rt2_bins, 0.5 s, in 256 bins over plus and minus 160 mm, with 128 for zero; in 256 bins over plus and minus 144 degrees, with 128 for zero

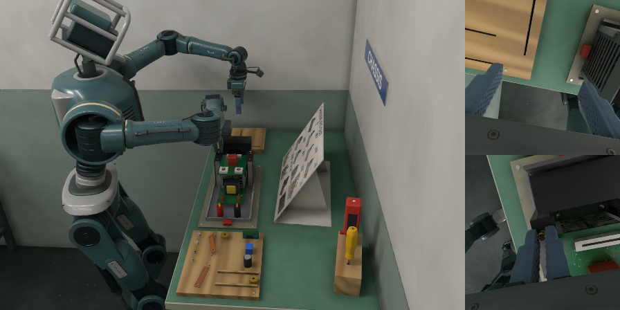R 414 124 127, 4 16 -99, 97 -23 1, 8. L 524 298 215, 0 0 -100, -24 -97 0, 84. Base. Camera 308 -1383 995, 9 85 -51, 99 -13 -4

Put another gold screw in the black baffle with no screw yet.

0 128 128 124 128 128 128 201 128 128 128 128 128 128 60 128 128 128
